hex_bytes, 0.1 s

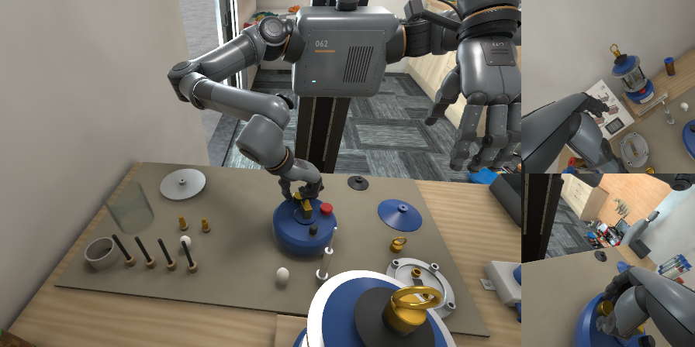R 88 470 449, 0 100 -1, 97 0 25, 30, tips 17 23 123, 26 69 125, 6 70 125, -13 40 67. L 283 222 329, 0 100 0, 8 0 100, 96, tips 17 13 122, 29 -106 123, 6 -107 125, -18 -107 121. Base. Camera 562, -1 66 75, 100 2 0

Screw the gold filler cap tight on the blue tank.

7FD801805806808611AEF800800800800800800800800800800800800800800800800800800000800800800800800800800800800800800800800800800
